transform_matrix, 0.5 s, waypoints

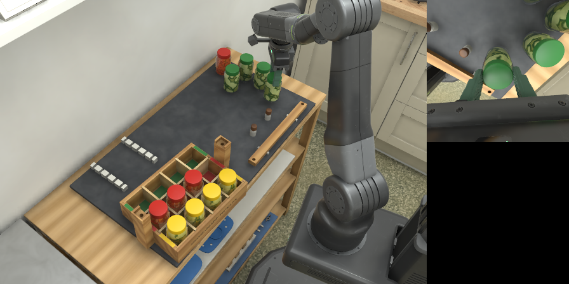R 395 -379 132, 0 0 -100, 48 -88 0, 47. Base. Camera 158 679 1056, 25 -59 -77, -91 -42 3
matrix: 0.876 0.482 0.001 0.395 0.482 -0.876 -0.001 -0.379 0.000 0.001 -1.000 0.132; gripper: 0.047
base: 0.000 0.000 0.000

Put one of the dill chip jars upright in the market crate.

matrix: 0.876 0.482 0.002 0.417 0.482 -0.876 -0.001 -0.304 0.001 0.002 -1.000 0.198; gripper: 0.037
